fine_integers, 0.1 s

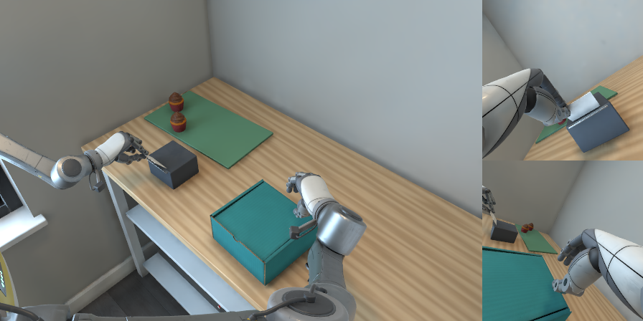R 738 -8 173, 8 51 -85, 42 76 50, 39, tips 14 23 134, 25 79 135, 6 78 135, -12 79 131. L 523 442 122, 68 14 -72, -71 -16 -69, 0, tips 18 -44 134, 18 -54 135, 7 -48 70, -11 -46 62. Base. Camera 244 -537 966, 40 62 -67, 82 -57 -3
73848,-771,17333,-6819,-29126,-8352,3937,1403,2301,13419,2495,7879,13546,645,7837,13538,-1169,7947,13104,52309,44248,12185,-19303,15538,-6275,0,1752,-4410,13368,1824,-5424,13529,717,-4839,6956,-1110,-4601,6206,0,0,0

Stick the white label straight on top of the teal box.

73832,-777,17343,-6824,-29132,-8349,3948,1370,2293,13416,2489,7812,13557,646,7833,13494,-1171,7937,13104,51998,44182,13154,-19270,15515,-6296,0,1953,-7018,12166,2411,-2592,12086,718,-4835,6858,-1111,-4607,6198,-14,-12,-2
